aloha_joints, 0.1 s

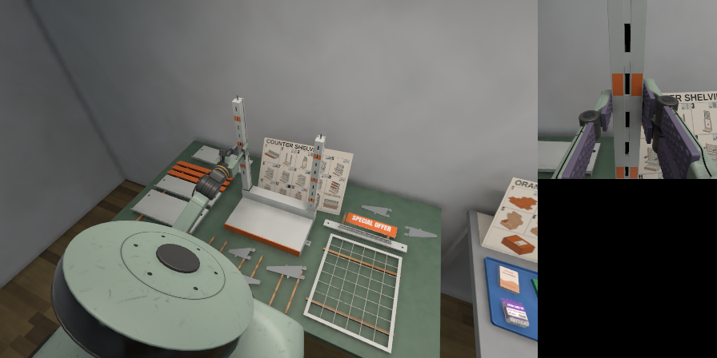R joints -90 68 65 113 132 34 -24, 819 295 1089, 100 1 0, 1 -100 -1, 30. Torso joints 619. Base. Camera 58 -198 1796, 64 31 -70, 41 -91 -2
[-1.566, 1.190, 1.141, 1.969, 2.297, 0.587, -0.423, 0.25, 0.619, 0.000, 0.000, 0.000]

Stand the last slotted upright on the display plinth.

[-1.569, 1.176, 1.146, 1.974, 2.306, 0.581, -0.419, 0.14, 0.619, 0.000, 0.000, 0.000]
